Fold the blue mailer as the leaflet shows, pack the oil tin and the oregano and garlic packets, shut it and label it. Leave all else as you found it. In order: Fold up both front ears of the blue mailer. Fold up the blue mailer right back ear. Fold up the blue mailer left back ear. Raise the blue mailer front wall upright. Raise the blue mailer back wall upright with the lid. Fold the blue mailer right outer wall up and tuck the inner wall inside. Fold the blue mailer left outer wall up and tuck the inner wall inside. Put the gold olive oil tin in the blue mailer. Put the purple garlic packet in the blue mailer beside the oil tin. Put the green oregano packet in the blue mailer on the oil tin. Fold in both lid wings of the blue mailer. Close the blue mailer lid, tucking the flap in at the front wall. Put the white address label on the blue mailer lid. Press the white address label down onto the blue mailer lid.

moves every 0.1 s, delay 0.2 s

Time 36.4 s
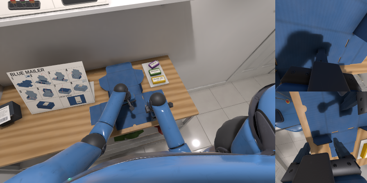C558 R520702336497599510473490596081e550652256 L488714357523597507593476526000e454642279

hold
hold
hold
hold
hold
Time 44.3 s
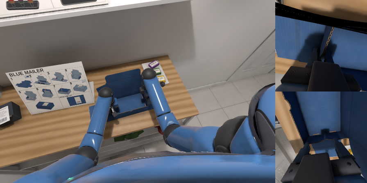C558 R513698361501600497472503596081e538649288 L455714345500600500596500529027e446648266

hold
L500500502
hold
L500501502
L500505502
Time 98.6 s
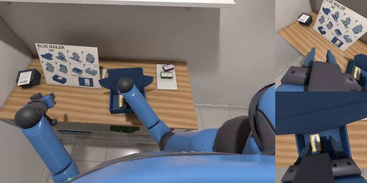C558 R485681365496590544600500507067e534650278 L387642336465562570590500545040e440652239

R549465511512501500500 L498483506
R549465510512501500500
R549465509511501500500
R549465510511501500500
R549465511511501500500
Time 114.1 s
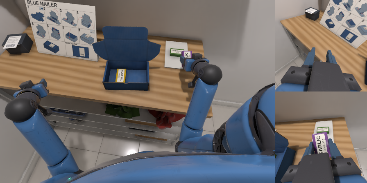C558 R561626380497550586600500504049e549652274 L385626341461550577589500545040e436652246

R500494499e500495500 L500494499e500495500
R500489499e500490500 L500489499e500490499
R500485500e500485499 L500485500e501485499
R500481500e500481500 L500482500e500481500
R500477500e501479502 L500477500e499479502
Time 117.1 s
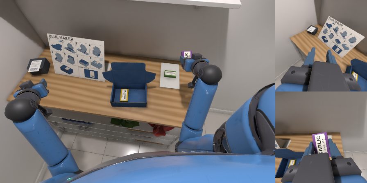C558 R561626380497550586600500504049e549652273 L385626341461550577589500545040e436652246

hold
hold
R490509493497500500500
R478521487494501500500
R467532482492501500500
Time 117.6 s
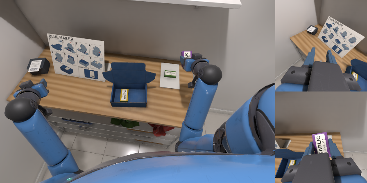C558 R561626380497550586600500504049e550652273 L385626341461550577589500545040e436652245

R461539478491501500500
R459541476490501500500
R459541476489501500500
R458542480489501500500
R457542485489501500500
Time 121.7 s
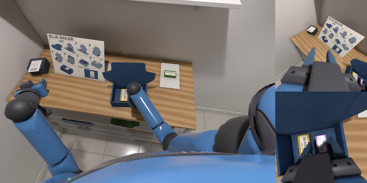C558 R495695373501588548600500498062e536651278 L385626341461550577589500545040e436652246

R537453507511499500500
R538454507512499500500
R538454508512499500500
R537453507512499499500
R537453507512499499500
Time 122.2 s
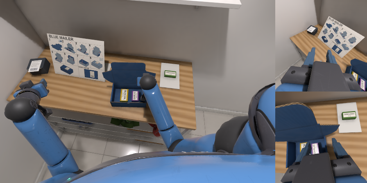C558 R511668377499578563600501500072e542652272 L385626341461550577590500545040e436652246

R537454507512499500500
R537454507512499500500
R537453507512499500500
R535455507511499500500
R528465505509499500500
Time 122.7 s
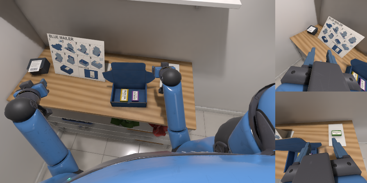C558 R532643380498562578600500503072e545652270 L385626341461550577590500545040e436652246

R519476503506500500500
R509487502503500500500
hold
R500499500
hold
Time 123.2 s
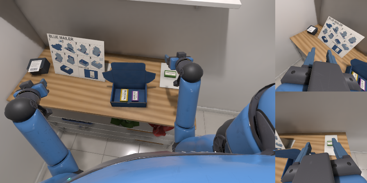C558 R545626383496550586600500504072e547652274 L385626341461550577590500545040e436652246

B499499500
B496494504
B490485509
B485476514
B483472515
B485476514
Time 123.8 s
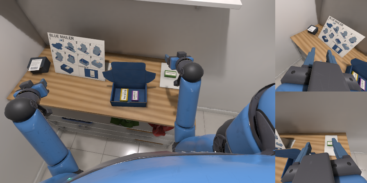C558 R546626382497550586600499504072e549652274 L386627341462551577589500545040e438652245

B490485509
R497501501500500499500
hold
R489500504
hold
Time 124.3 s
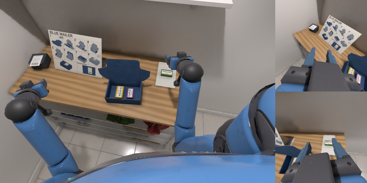C558 R544626383496550587600500504072e543652275 L384624342461550577589501545040e433652247

hold
hold
hold
hold
hold
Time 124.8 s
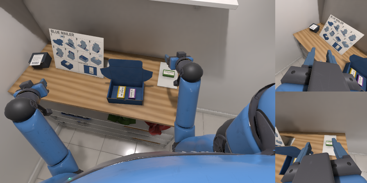C558 R545626383497550586600499504072e547652274 L386626341461550577590500545040e437652246

hold
hold
R501503500e500504500 L501503500e500504500
R503509499e500509500 L503507499e500509500
R502514499e500514500 L502513499e500514500
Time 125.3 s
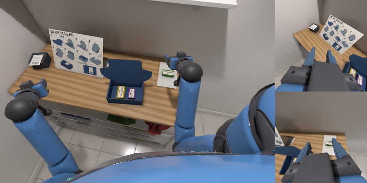C558 R545626383497550586600499504072e548652274 L386626341461551577589500545040e437652245

R500518500e500518500 L500518500e500518500
R499522500e500521498 L499523500e501521498
R499526500e500522496 L499526500e502521496
R499524500e500521496 L499525500e502521497
R500521500e500520499 L500521500e500520499
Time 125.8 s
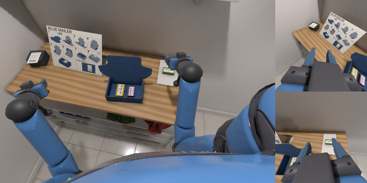C558 R545627383497550586600499504072e546652274 L385627341461550577589500545040e436652245

R501518500e500520501 L501517499e499520501
R501519500e500520501 L501518500e499520501
R500520500e500520500 L500520500e500520500
R499519500e500520500 L499520500e500520501
R500519500e500520500 L499520500e500520500
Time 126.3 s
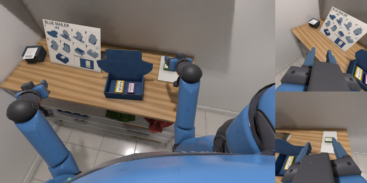C558 R545628383497550586600499504072e547652273 L385628341461550577589500545040e437652244

R500519499e500520500 L500519500e500520501
R500520499e500520500 L501519500e500520500
R500519500e500520501 L501518500e500520501
R500519500e500520501 L500519500e500520500
R500520500e500520500 L500520500e500520500
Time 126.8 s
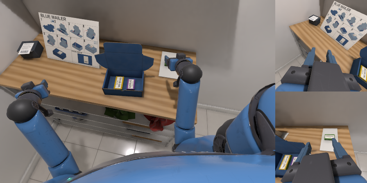C558 R545628383497550586600499504072e547652273 L385628341461550577589500545040e437652244

R500520500e500520500 L500520500e500520500
R500519500e500520501 L500519500e500520501
R500518500e500520501 L500519499e500520501
R500520500e500520500 L500520499e500520500
R500521500e500520499 L500521500e500520500
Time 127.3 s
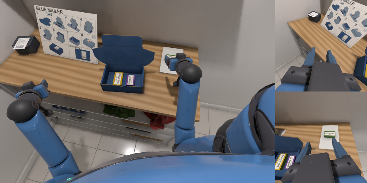C558 R545628383497550586600499504072e547652273 L386628341461550577589500545040e437652244

R500520500e500520500 L500520500e500520500
R500517500e500520502 L500517500e499520502
R500512500e500519506 L500512500e497519505
R500507500e500512504 L500507500e498512504
hold
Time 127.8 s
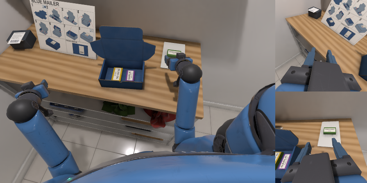C558 R545627383497550586600499504072e547652273 L385627341461550577589500545040e437652245

R500500499
hold
hold
hold
R504505511497491497500
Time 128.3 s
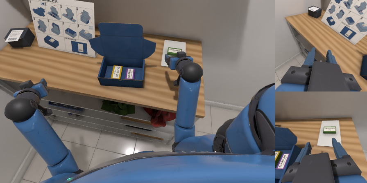C558 R545626383497550586600499504072e547652274 L385626341461550577589500545040e436652246

R508509522493481494500 L500500500
R512512532490473492500
R515515537488468491500
R517516538487466490500
R517515537488465489500
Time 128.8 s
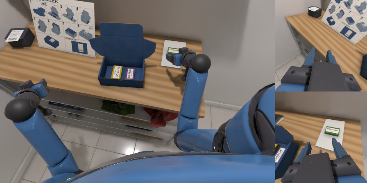C558 R548629391480559578595493530072e551649287 L386626341461550577590500545040e436652246

R516513533489468490500
R515512529489471491500
R514511526491474492500
R512510523492478493500
R512510520493480493500
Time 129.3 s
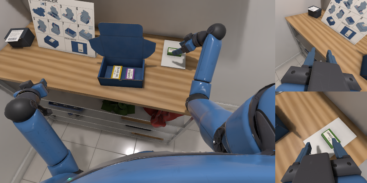C558 R557637411454579541558492581072e564630320 L385626341461550577590500545040e436652246

R511508518494482494500
R508507514495486495500
R505505509496491496500
R503502504
R501501501
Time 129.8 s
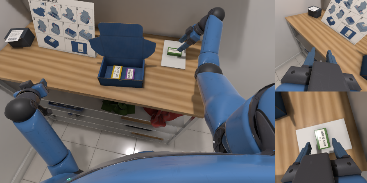C558 R563642421453587512524499597072e569605338 L385626341461550577589500545040e436652245

hold
R500500500
R499503500
R496510500
R493518500500499500500
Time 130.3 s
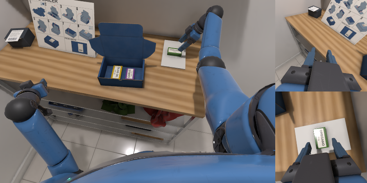C558 R564642422454588509520500598072e569601341 L385626341461550577589500545040e436652246

R490524501
R490524502
R492519501
R494511501
R497505500
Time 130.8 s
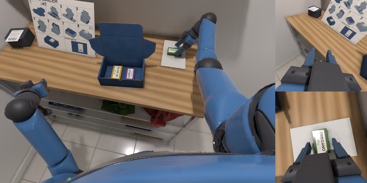C558 R560652423454588509520500598072e567603340 L385626341461550577589500545040e436652246

hold
hold
R501499500501500500497
hold
hold
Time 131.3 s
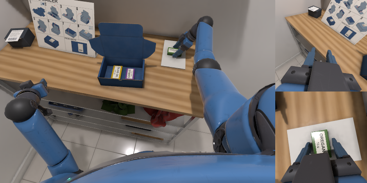C558 R558655423454588509520500598072e566603340 L385626341461550577589500545040e436652246

hold
hold
R500500500500500500497
hold
R500499500500500500497
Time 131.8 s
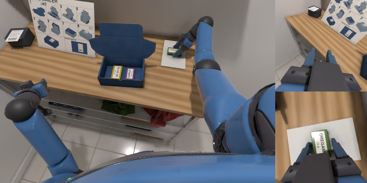C558 R558655423454588510520499598069e566604340 L385626341461550577589500545040e436652246

hold
R500500500500500500497
hold
R500500499500500500497
hold
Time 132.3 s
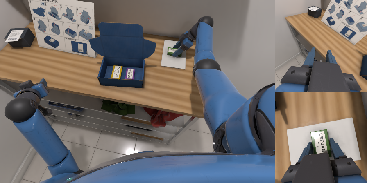C558 R558655423454588510520499598060e566604340 L385626341461550577589500545040e436652246

R500499500500500500497
hold
R500500500500500500497
hold
hold
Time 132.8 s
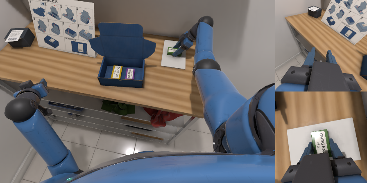C558 R558655423454588510520499598054e566604340 L385626341461550577589500545040e436652246

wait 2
R500486499
R499472498500501501500
R498469489501505505500
R496473479502508510500
R495475473503510513500
R495475467504512515500
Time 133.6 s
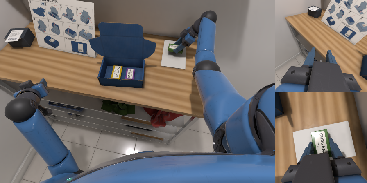C558 R558646421452587512523499597054e567607338 L385626341461550577589500545040e436652245

R494476461504515518500
R493476456505517521500
R493473451506518524500
R489472447506519525500
R481474448506518523500
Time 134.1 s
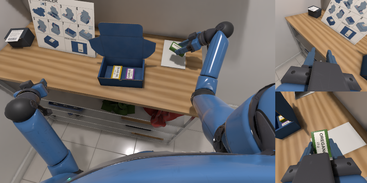C558 R555633403435568534547502588054e568630317 L385626341461550577590500545040e436652245

R470481455505515517500
R454492467503509508500
R443501476502505501500
R440505480502503499500
R441504480502503498500
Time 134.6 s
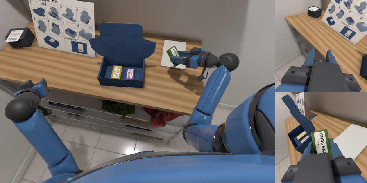C558 R541622379431541560569513571054e557648287 L385626341461550577589500545040e436652246

R441504479502503498500
R441504478502503498500
R441504479501503497500
R441504479501503497500
R441504480502503498500
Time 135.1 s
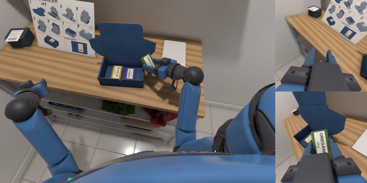C558 R508624367437542565574507567054e547652269 L385626341461550577589500545040e436652246

R441505480502504498500
R440505479502504497500
R447504481501507499500
R465504485500516503500
R484503490499526506500
